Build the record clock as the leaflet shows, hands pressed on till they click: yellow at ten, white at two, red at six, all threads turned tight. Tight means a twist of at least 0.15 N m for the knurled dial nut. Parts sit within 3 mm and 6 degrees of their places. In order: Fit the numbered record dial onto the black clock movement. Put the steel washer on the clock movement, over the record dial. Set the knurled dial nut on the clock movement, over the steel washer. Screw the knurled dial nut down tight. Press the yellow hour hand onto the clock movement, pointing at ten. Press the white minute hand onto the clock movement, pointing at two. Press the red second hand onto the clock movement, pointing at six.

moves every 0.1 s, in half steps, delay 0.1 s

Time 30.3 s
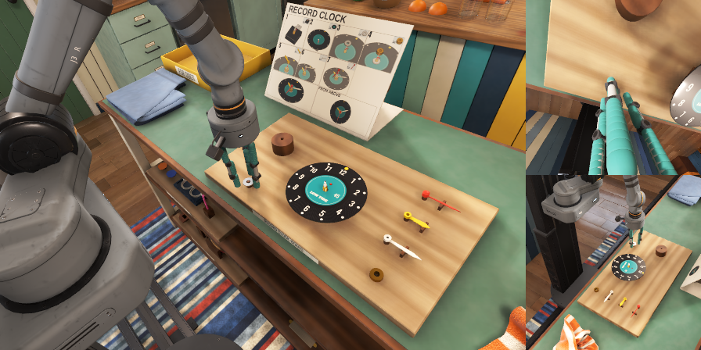C545 R474638384500600500595500532041e449512370

hold
R500498500502500500478
hold
R500500500500500500500
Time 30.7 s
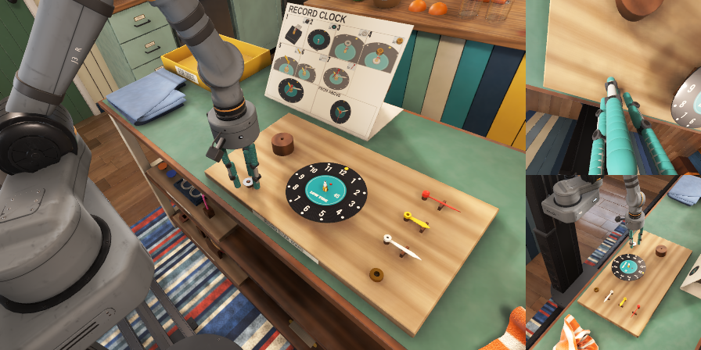C545 R474639384500600500595500532041e449512370

hold
hold
hold
hold
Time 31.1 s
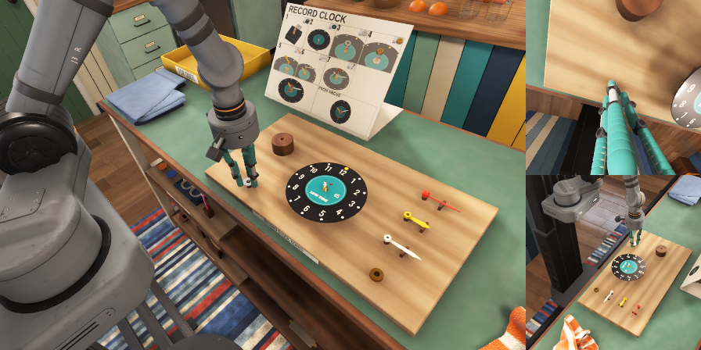C545 R474639384500600500595500532026e449512370

R500500500500500500492
hold
R500500500500500500504
hold
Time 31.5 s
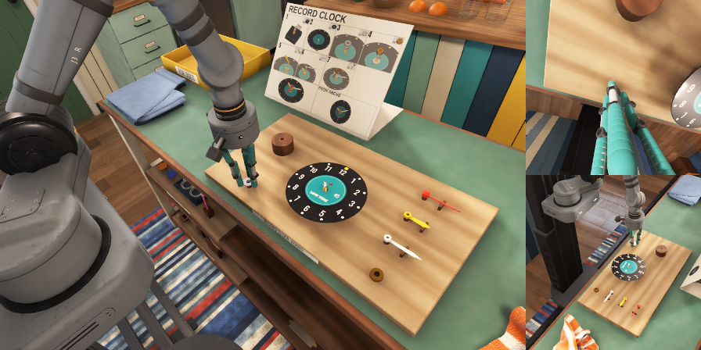C545 R474639384500600500595500532025e449512370

hold
hold
hold
R502478498500500498500
R505456495501498494500
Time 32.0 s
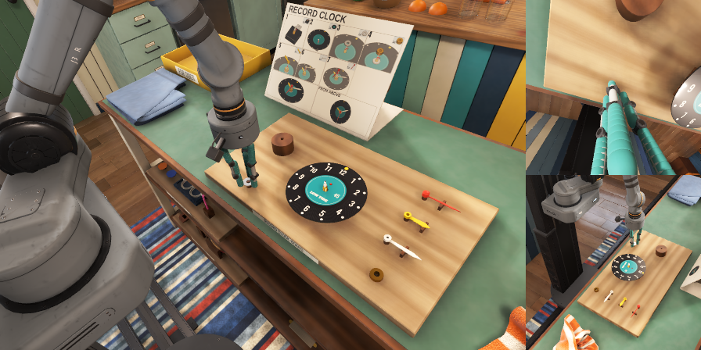C545 R474638384500600500595500532025e449512370

R521442487508494483500
R544438478512488470500e445460450
R567438470510482465500e451468450
R582440464504478465500
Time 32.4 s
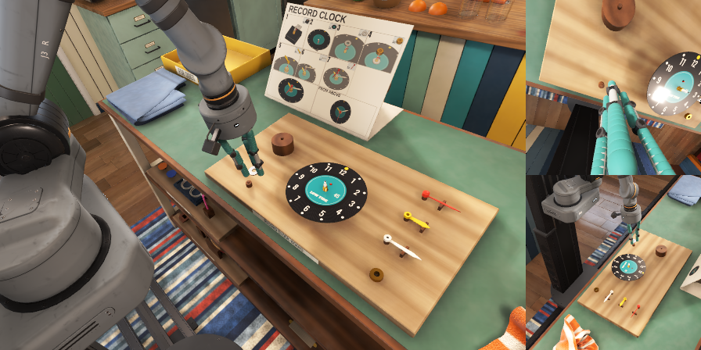C545 R481625381516598508591482538025e440504363

R594452462497474478500
R600466461489472493500
R594480464485474508500
R583492470486478518500
